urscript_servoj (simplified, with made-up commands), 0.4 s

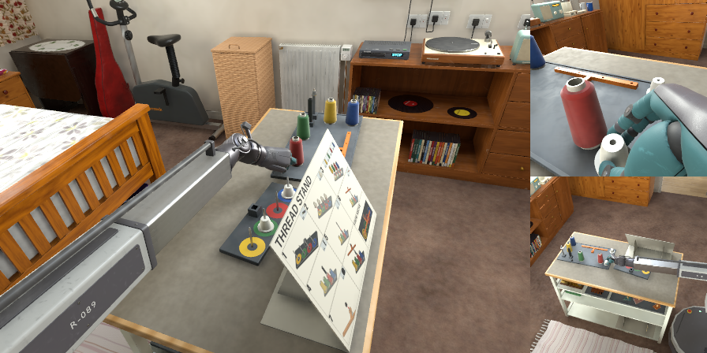R joints -11 82 307 -43 -43 114, 993 113 60, 61 28 -74, 41 -91 0, 24, tips 15 28 121, 23 67 123, 6 69 122, -8 29 71, -16 30 61. Torso joints 622. Base. Camera 179 -403 703, 65 47 -59, 54 -84 -8
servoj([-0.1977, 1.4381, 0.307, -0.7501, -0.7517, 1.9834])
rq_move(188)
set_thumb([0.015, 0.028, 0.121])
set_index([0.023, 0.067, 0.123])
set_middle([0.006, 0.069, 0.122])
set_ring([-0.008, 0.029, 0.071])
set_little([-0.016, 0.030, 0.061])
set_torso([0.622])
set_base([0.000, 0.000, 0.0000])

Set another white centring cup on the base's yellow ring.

servoj([-0.1987, 1.4598, 0.305, -0.7350, -0.7684, 1.9630])
rq_move(228)
set_thumb([0.016, 0.040, 0.117])
set_index([0.023, 0.061, 0.121])
set_middle([0.006, 0.062, 0.120])
set_ring([-0.008, 0.028, 0.066])
set_little([-0.016, 0.030, 0.059])
set_base([0.000, 0.000, 0.0006])
